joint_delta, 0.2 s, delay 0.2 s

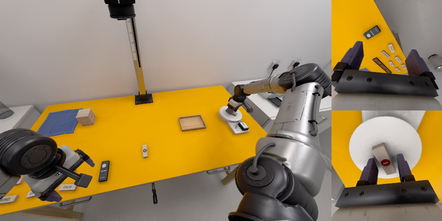R joints 38 110 -96 72 134 -47 -28, 96 -820 66, 0 0 -100, 48 88 0, 44. L joints 94 13 -84 92 94 -97 80, 499 -26 266, 0 0 -100, 0 100 0, 94. Torso joints 309. Base. Camera 201 -70 661, 36 -61 -71, -86 -50 0

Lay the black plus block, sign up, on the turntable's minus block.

R412566619654435521639516 L499500499501499501500500 T502 B500500500
